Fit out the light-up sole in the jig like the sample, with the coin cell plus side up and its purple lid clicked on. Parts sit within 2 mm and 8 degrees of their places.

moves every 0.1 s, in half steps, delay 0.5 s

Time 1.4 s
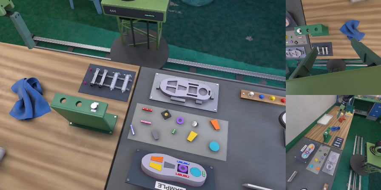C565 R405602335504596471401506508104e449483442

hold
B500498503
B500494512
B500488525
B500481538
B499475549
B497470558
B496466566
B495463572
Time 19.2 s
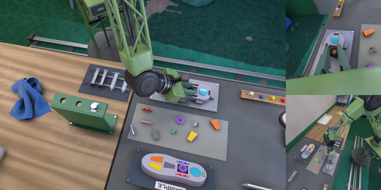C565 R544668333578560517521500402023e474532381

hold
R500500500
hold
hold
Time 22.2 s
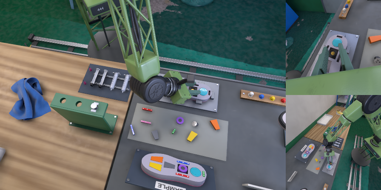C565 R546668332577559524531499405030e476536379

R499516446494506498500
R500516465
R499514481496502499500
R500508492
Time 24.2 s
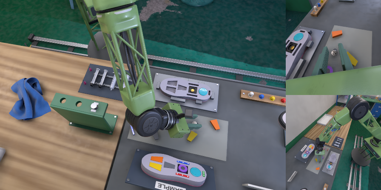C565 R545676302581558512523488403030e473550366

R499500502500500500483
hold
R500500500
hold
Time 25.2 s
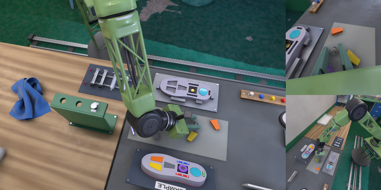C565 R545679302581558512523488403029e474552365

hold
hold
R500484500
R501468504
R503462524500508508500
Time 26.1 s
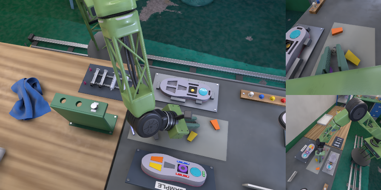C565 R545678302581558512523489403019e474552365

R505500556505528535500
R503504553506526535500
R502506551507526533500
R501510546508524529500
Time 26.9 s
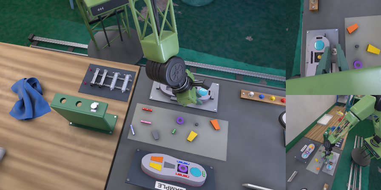C565 R548670322555583493494496400019e484526391

R498506506
R499504502502500501500
hold
hold
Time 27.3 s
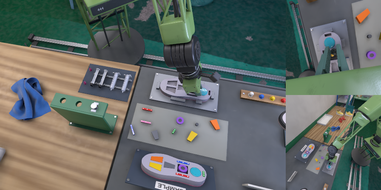C565 R548672331537593492480499402019e491523399

hold
hold
hold
hold
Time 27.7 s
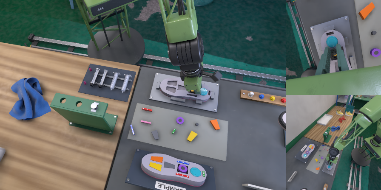C565 R548674333534594492477500403019e492523399

hold
R491500502500502500500
R484500504
R484502504
R489504503
R496504501
R500502500500500500510
R500502500500500500507
hold
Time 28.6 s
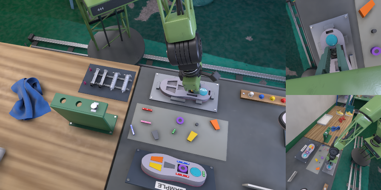C565 R546674333534594492476500403019e491522399

hold
hold
hold
R504498499
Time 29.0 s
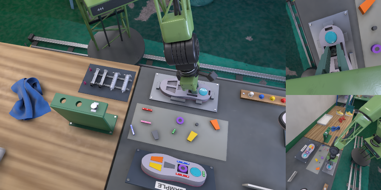C565 R545675333534594492476500403021e491522399

R506494500500500500490
R504494499500500500475
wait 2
R500502500
R500506500
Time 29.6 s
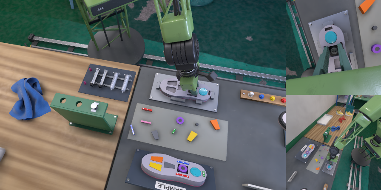C565 R546674333534594492476500403025e491522399

R500512500
R500514500
R500514500
R500512500
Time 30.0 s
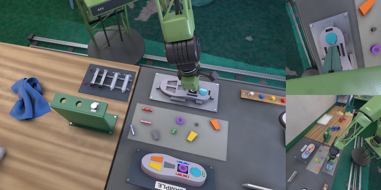C565 R546674333534594492476500403000e491522399

R500512500
R500514500
R502516501
hold
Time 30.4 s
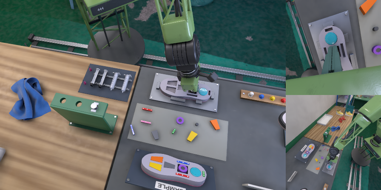C565 R546676333534594492476500403000e492523399

R502516501
hold
hold
R500496500
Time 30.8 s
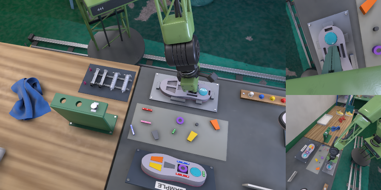C565 R546676333534594491476500403000e492523398

R503478497500498500500
R516466473498492491500
R530466448497486482540
R534478435499480475540
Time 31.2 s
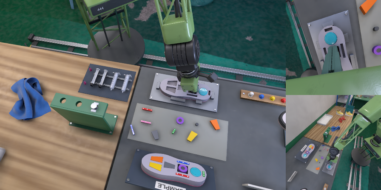C565 R546676333534594491476500403000e492523398

R538482434496476470540
R538490434497476466540
R538494440499476466500
R534498441499476466500
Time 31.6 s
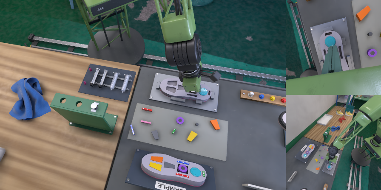C565 R548671329538592492480500402000e491522399

R533502443501476467500
R530510448503476468500
R527516456504480472500
R517516472503488482500
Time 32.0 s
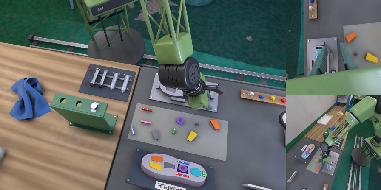C565 R556668315557582499497501400044e487530389

R508514486501494490500
R503508497
R501506498
hold
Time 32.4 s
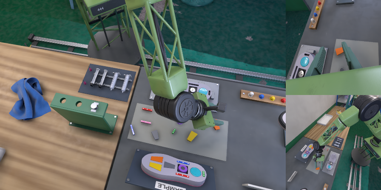C565 R563669304574567511515500401050e486544375

hold
hold
hold
R502512501
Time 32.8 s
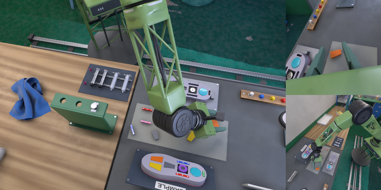C565 R564671301577562515519500402050e485552369

R502524501500502500500
R501528498
R500522500
R500516500
R500510500
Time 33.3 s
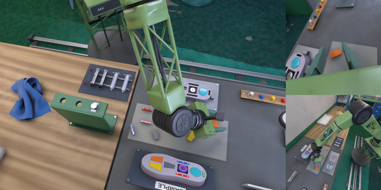C565 R564672301577562515519500402050e485552369

hold
hold
R500500500500500500483
hold
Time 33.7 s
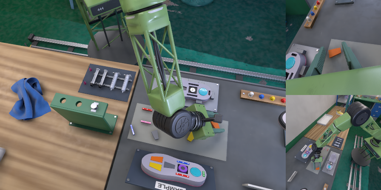C565 R564677301577562514518500402050e486555367

hold
hold
hold
hold
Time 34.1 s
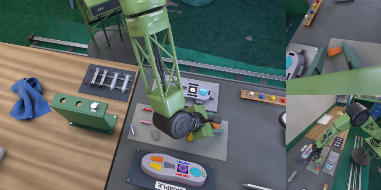C565 R564678301577562514518500402050e486556367

R500484500500500500493
R498468501501502502504
R487462515504512507500
R475470528508522515500
R465476536512536522500
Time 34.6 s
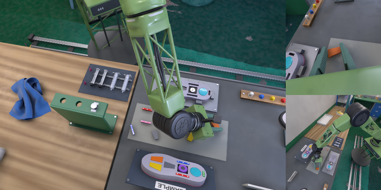C565 R564678301577562514518500402037e486556367

R460484536514546529500
R461490534514550529500
R461494533511552528500
R461496533509554526500
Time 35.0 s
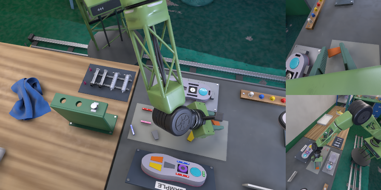C565 R563673302576563512514502401037e485551370

R461494533505556524500
R460498530502558521500
R462498531499558518500
R462498531496556515500
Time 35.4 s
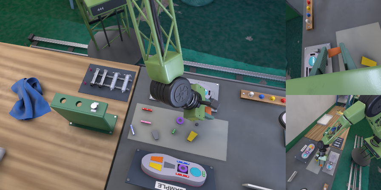C565 R556669309565576497482511402037e484535383

R464498529494552513500
R465502527491548510500
R467502526490546507500
R467502526488544505500
